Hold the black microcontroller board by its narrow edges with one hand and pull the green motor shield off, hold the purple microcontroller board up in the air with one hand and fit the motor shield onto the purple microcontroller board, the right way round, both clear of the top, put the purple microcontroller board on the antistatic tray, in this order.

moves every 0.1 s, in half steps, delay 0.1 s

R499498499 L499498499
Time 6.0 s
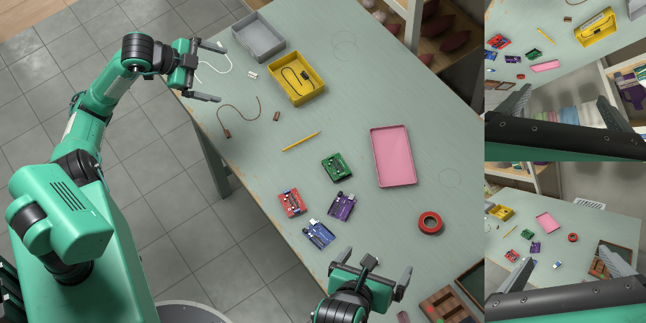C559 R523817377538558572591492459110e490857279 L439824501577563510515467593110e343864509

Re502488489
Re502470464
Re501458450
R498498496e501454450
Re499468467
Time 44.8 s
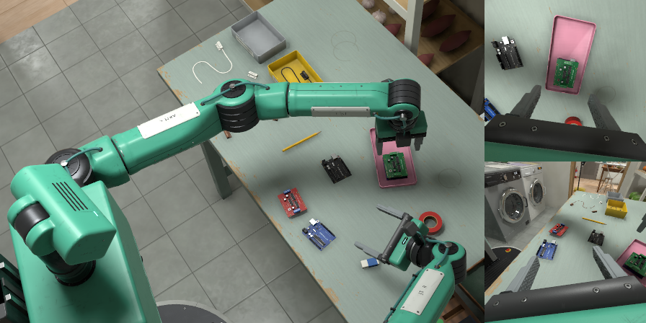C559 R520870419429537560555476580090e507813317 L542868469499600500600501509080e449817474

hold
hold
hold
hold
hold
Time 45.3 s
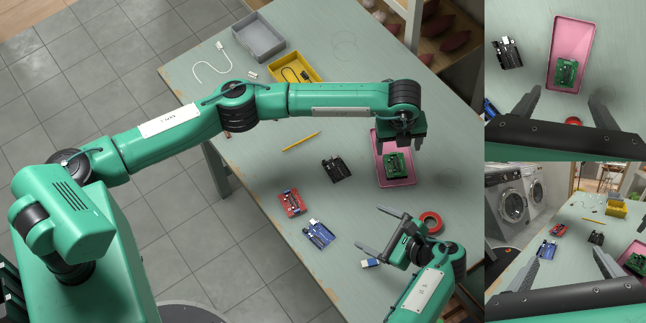C559 R520869419429537560555476580090e507812317 L542868468499600500600501509080e449817474

hold
L496498499
hold
hold
hold
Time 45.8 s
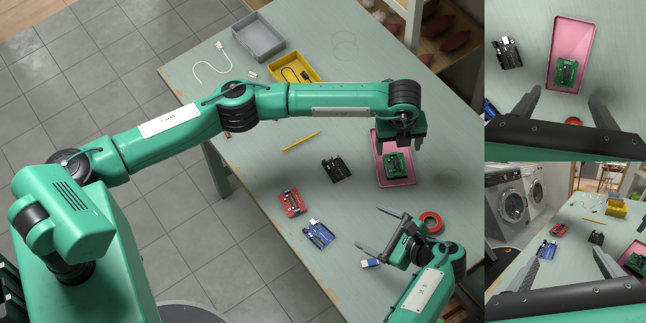C559 R520869419429537560555476580090e507812317 L542868468499600500600501509080e449817474

done
